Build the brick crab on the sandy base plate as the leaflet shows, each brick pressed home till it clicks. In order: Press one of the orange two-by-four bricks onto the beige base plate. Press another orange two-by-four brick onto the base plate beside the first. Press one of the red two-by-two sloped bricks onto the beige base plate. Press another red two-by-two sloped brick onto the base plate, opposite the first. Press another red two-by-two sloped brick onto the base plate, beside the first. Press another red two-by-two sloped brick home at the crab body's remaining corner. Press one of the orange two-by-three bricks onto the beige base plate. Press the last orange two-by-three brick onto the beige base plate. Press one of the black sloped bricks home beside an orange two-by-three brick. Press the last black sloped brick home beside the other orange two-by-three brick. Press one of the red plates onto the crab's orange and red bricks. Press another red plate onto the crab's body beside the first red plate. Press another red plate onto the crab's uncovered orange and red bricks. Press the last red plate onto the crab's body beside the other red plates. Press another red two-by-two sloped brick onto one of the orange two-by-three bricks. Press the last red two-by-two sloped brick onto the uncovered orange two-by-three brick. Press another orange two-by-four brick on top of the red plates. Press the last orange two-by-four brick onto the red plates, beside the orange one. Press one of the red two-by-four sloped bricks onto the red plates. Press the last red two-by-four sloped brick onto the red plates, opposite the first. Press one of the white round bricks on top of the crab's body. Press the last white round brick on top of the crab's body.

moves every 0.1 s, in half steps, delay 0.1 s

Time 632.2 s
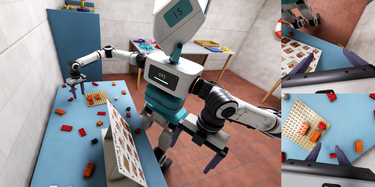C535 R389678472501600499454500411061e443599523 L559619322500600500575500433128e628578336

R413510513502454502500e472510434
R433522508500476504500
R456530506
R480528505502500502500
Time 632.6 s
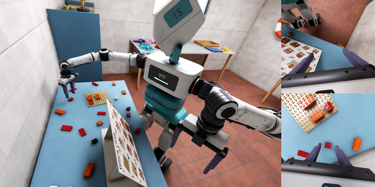C535 R374682474501600499475499403061e438602510 L559619322500600500575500433128e628578336

R492520502
R498510500
R500504500
hold
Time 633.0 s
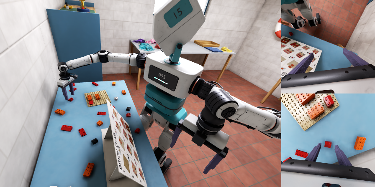C535 R373685474500600500474500403061e438603509 L559619322500600500575500433128e628578336

hold
R500512500500500500486
R500522500500502500500
R500528500
R500528502
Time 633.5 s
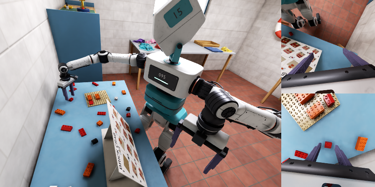C535 R373688474500600500474500404047e438604508 L559619322500600500575500433128e628578336

R500518500
R500506498500500500460
R500500500500500500460
R500500500500500500469
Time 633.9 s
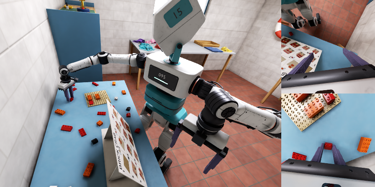C535 R373691474500600500474500404031e438605507 L559619322500600500575500433128e628578336

hold
R500496500
R500478500
R504458504500504500500
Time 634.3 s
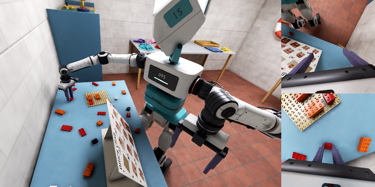C535 R373689474500600500474500404031e438604508 L559619322500600500575500433128e628578336

R527446519500518500500
R552448539500538500500
R571466554500564500500
R581488560498582498500
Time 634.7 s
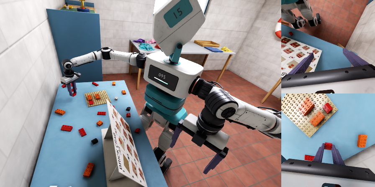C535 R381680480499600500453500412031e441600519 L559619322500600500575500433128e628578336

R587500563498582498500
R585506561498572498500
R568514548500546496500
R546520533500518496500
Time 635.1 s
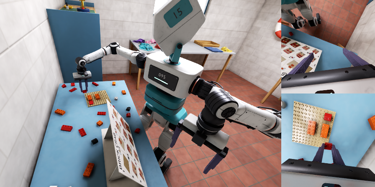C535 R400680494499600500412499452031e456593542 L559619323500600500575500433128e628578336

R523518517
R508510506
R502506500
hold
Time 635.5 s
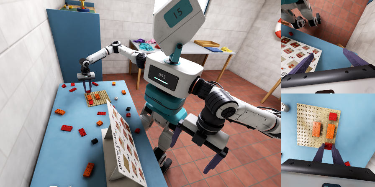C535 R403683497500600500411500454031e458592543 L559619322500600500575500433128e628578336

hold
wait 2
R500520500500502500500
R498538498
R496534498
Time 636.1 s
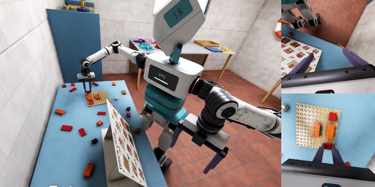C535 R403686497500600500411500454031e456593542 L559619322500600500575500433128e628578336

R496518500
R502504498
R506504496
R506502498
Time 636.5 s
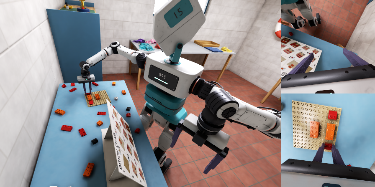C535 R403689496500600500411500455031e456593542 L559619322500600500575500433128e628578336

R506502502
R498504504
R492506506500500500500
R494514504
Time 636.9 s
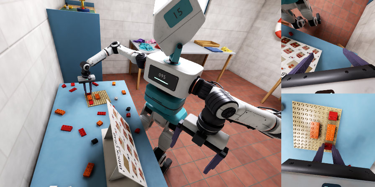C535 R403689496500600500411500455031e456593542 L559619322500600500575500433128e628578336

R500522500
R500524500
hold
hold
